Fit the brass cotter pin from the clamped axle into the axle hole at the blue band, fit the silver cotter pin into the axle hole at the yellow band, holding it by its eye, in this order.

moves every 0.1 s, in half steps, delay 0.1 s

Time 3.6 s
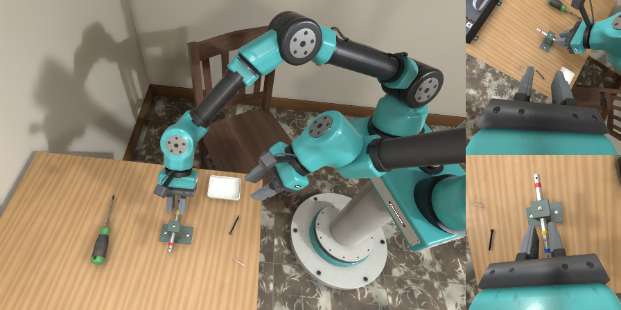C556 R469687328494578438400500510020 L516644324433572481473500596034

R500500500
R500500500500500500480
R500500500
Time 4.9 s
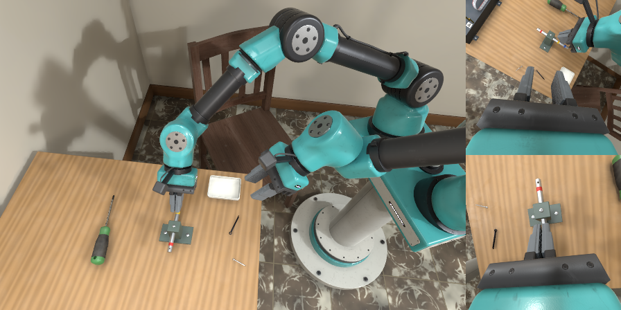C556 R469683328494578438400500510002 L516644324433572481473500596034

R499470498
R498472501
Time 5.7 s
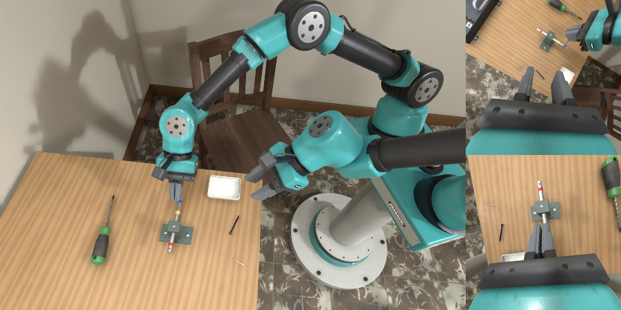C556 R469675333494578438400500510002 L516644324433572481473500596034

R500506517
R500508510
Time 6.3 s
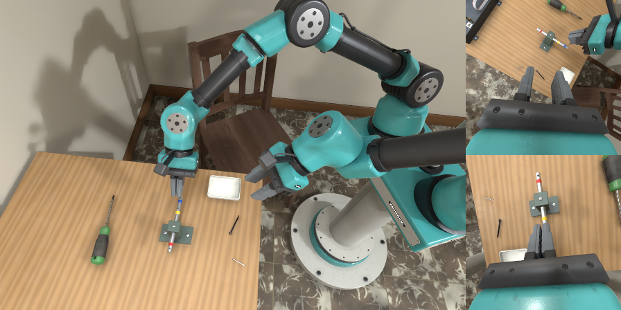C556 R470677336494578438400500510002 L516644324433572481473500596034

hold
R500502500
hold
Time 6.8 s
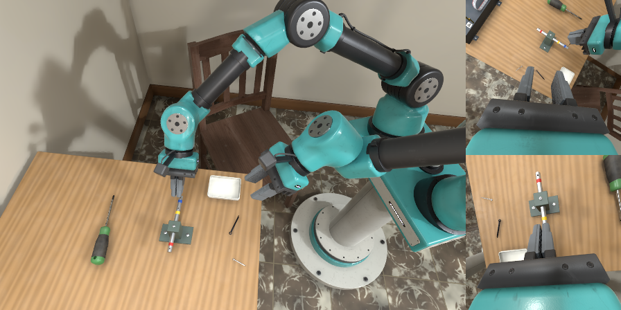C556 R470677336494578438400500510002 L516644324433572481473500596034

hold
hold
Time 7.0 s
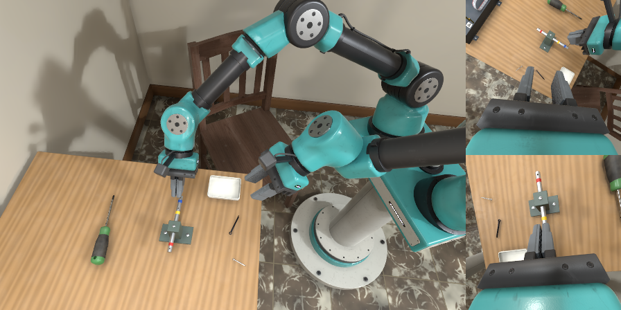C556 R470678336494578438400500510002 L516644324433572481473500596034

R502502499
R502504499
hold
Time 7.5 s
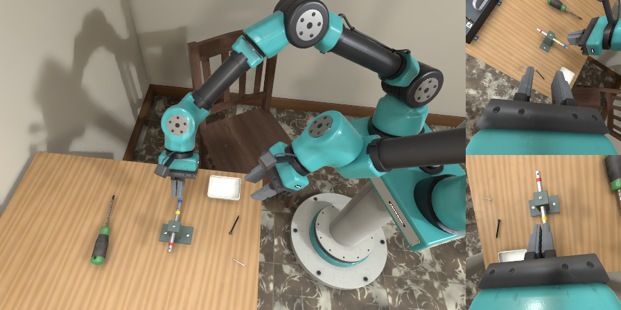C556 R470678335494578438400500510002 L516644324433572481473500596034

R500504500
R500504500
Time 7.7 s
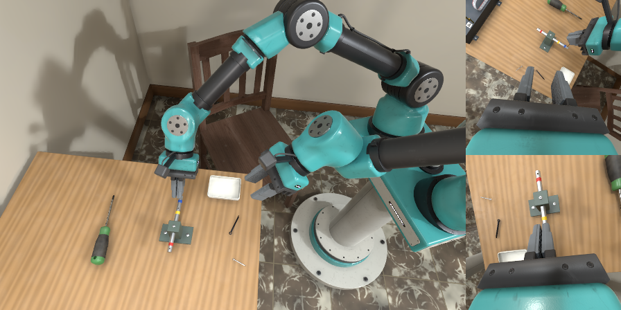C556 R470679335494578438400500510002 L516644324433572481473500596034

hold
R500502500
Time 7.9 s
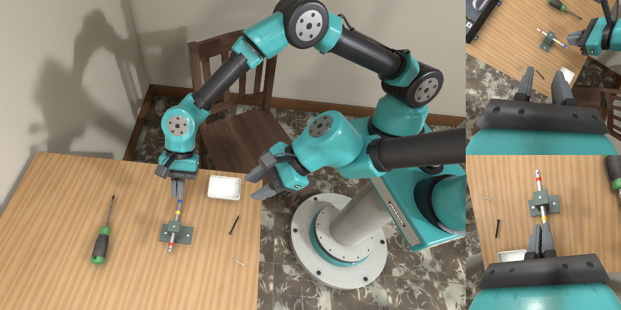C556 R470679335494578438400500510002 L516644324433572481473500596034

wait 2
R500502500500500500508
R500506500
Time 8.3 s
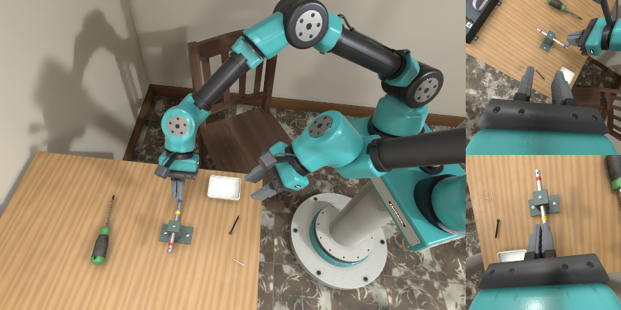C556 R470679335494578438400500510002 L516644324433572481473500596034

R500508500
R500510500
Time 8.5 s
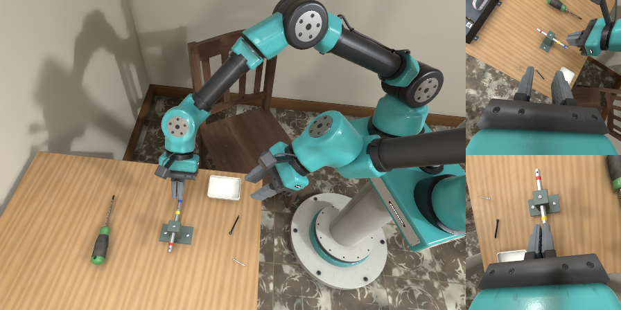C556 R470680335494578438400500510002 L516644324433572481473500596034

R500512500
R500514500
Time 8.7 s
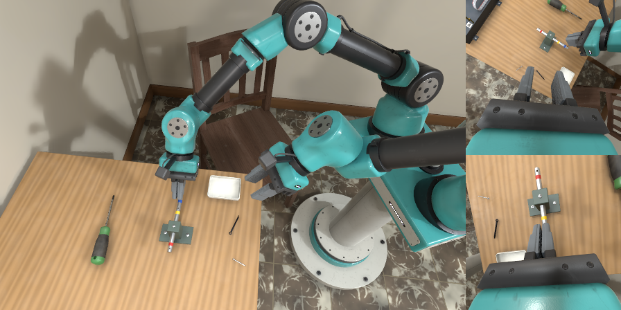C556 R470681335494578438400500510002 L516644324433572481473500596034

R500512500
R500512500
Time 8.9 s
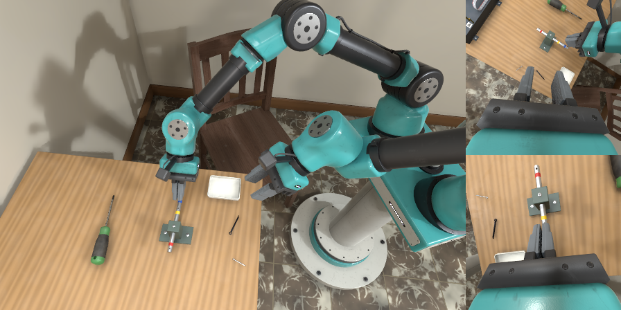C556 R470683335494578438400500510002 L516644324433572481473500596034

R500512500
R500512500
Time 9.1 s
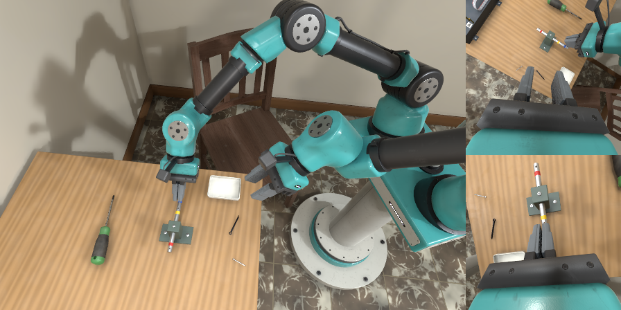C556 R470684335494578438400500510002 L516644324433572481473500596034

R500512500
R500512500
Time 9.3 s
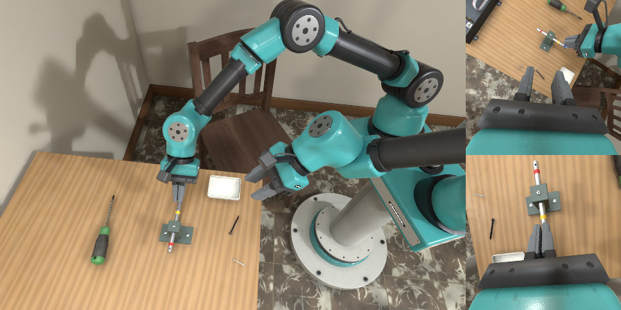C556 R470685335494578438400500510002 L516644324433572481473500596034

R500512500
R500510500
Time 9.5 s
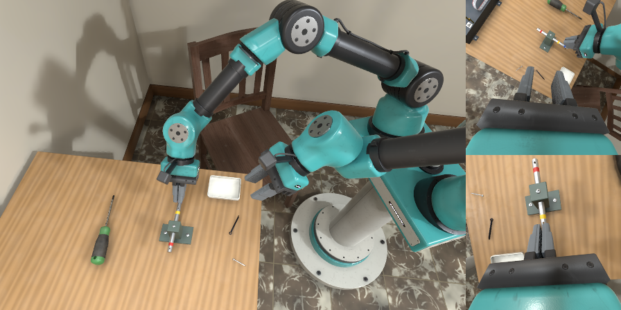C556 R470686335494578438400500510002 L516644324433572481473500596034

hold
hold
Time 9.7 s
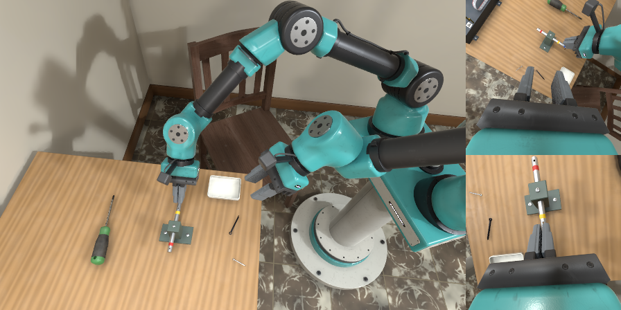C556 R470687335494578438400500510002 L516644324433572481473500596034

hold
R500502500500500500516 L499506496502494499500
L498512494502486499500
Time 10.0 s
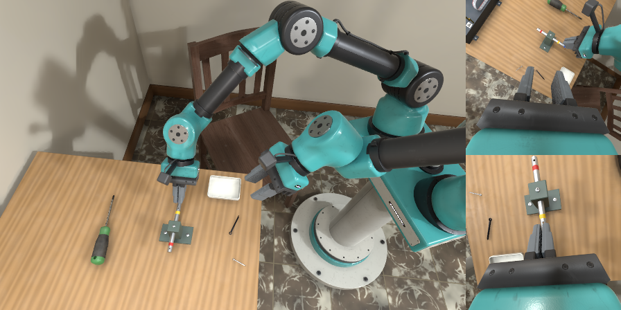C556 R470687335494578438400500510002 L516644324433572481473500596034

R500500500 L496518491504478499500
R500496500 L495522486504470499500
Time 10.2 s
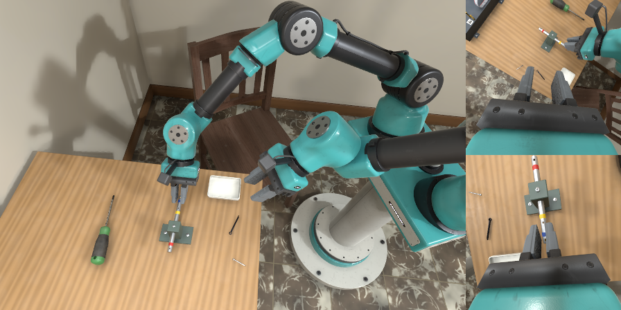C556 R470687335494578438400500510017 L516645323435573479468499595034

R500484507 L493524483504466499500
R501470514 L494526485504464499500
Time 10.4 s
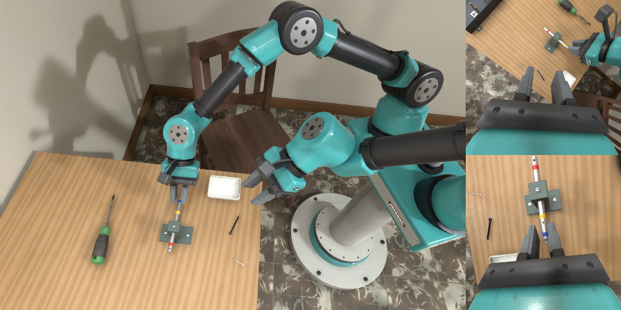C556 R470687335494578438400500510018 L515648321438573473458498591034

R498454524 L495526484503462498500
R489444536499502498500 L495528484503462498500
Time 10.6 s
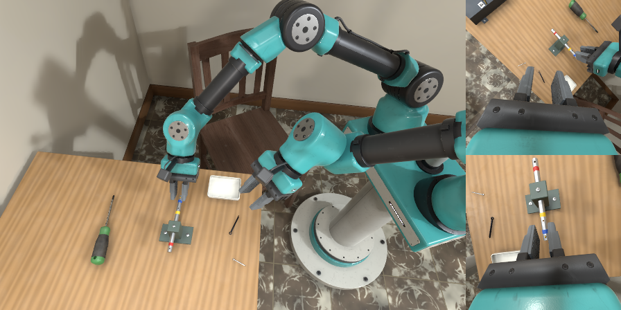C556 R470684337493578438400499510018 L515651320442574466446496584034

R468450551496504498500 L494526485503462498500
R449462562493504498500 L494526485502462499500
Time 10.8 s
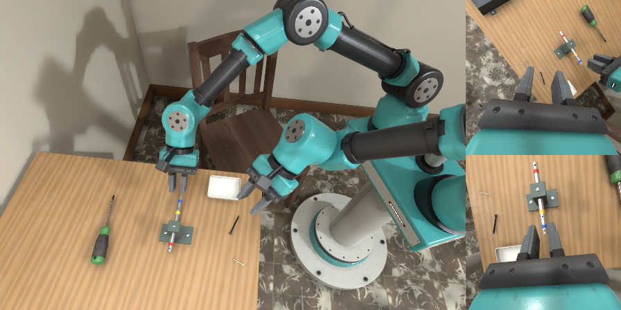C556 R469678341493578438401500511018 L514654318448575459434496575034

R442470566493504498500 L494526485500464500500
R440468564493506500500 L495526484500462500500
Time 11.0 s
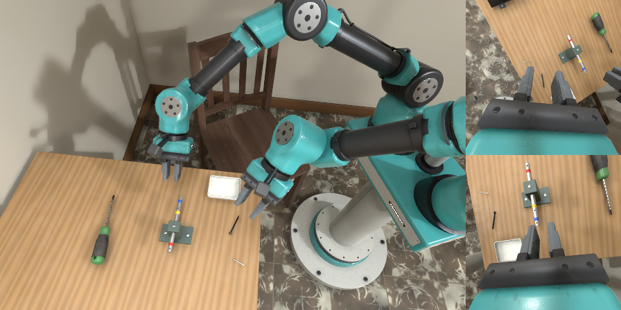C556 R464674348493577436401501512018 L513657316455576453424496565034

R442470560494506502500 L496526485502462499500
R449474555494504502500 L496526485500462500500
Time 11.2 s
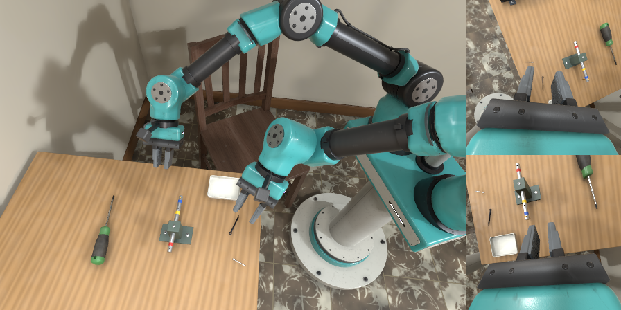C556 R457670355492575434401501514018 L513659314462576447416495554034

R461480544494502502500 L496526485500462500500
R471486529497502502500 L495526486500462500500
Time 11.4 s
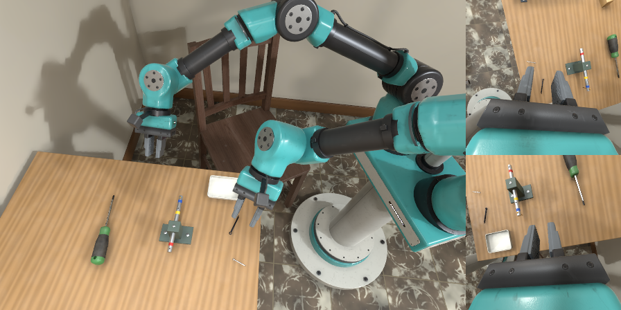C556 R451667361490573433401501516018 L512662312470576442409495541034

R484494515 L495524486500462500500
L498524487498464501500
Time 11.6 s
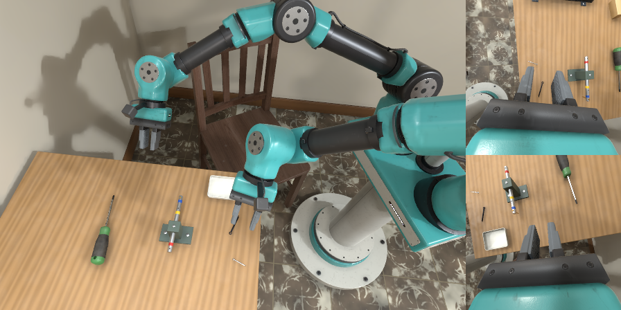C556 R448665365489572432401500516018 L512665311479576439404495527034

L498524487498464501500
L496524488500462500500
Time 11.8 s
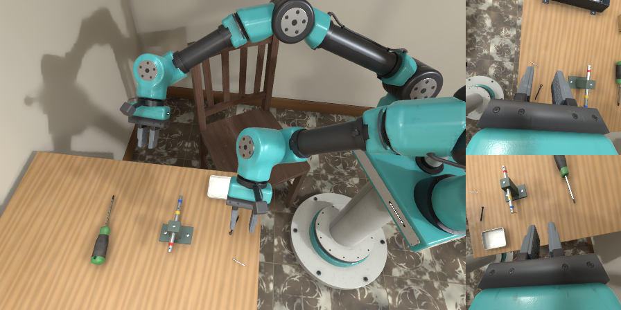C556 R448665365489572432401500516018 L512668309488576436401495513034

L496524488500462500500
L497524490497464500500
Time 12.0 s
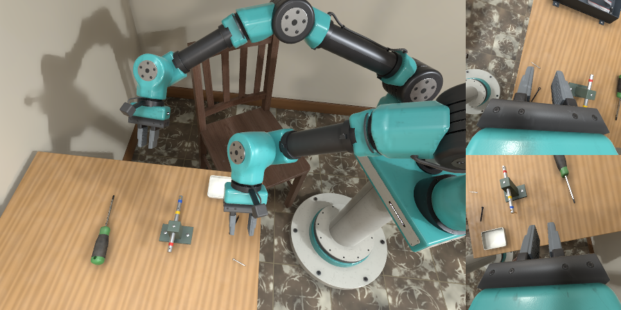C556 R448665365489572432401500517018 L511671308497576435400495499034

L497524490497464500500
L496524488500462500500
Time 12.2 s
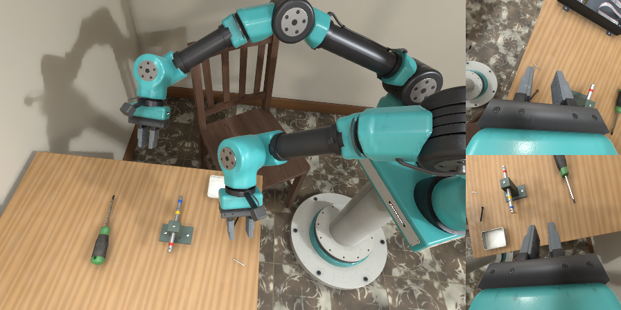C556 R448665365489572432401500517018 L511673307506576435401495485034

L496524488500462500500
L497524490499464498500
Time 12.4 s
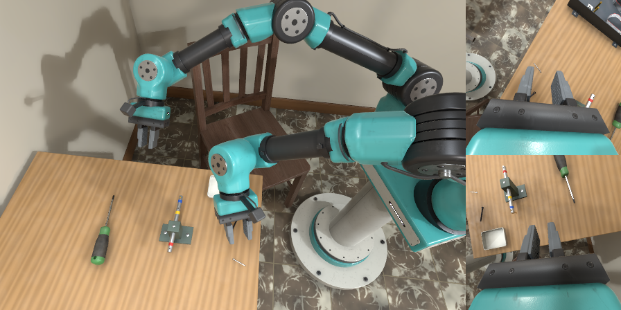C556 R448665365489572432401500517018 L511676306516576436405495470034

L498524491499462498500
L497524490500462500500
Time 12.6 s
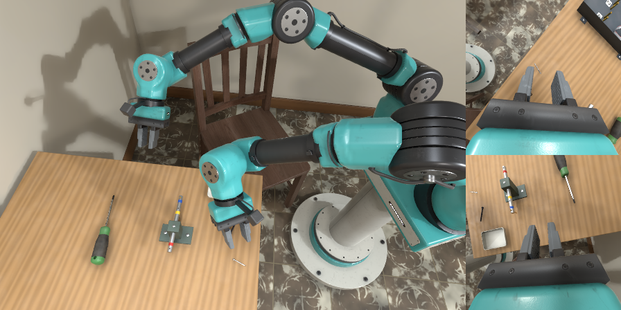C556 R448665365489572432401500517018 L510679304525575439410495457034

L496524491502464499500
L496524491502464499500
